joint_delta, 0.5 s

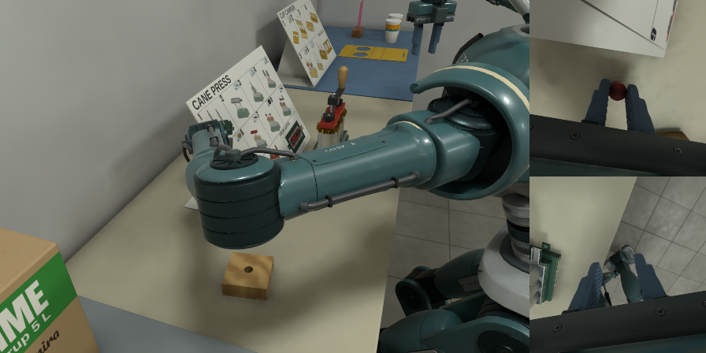R joints 107 73 -82 113 -75 110 -106, 370 -341 251, 1 0 -100, -51 -86 -1, 41. L joints 99 75 -114 109 95 -66 -37, 412 338 40, 7 -20 -98, -93 -36 1, 21. Torso joints 339. Base. Camera -116 742 570, 60 -58 -55, -71 -71 -2

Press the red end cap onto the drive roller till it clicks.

R500500500499500500499500 L625489559526582350551489 B500500500
